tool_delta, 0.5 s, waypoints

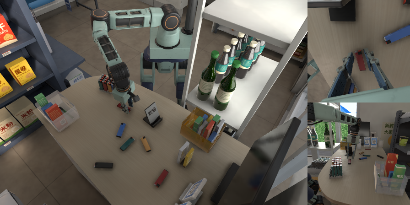R -127 825 644, 3 99 15, -46 14 -88, 34. Base. Camera 866, 0 77 63, 100 0 0

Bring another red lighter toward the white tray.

R607583473484496442500 B500500500
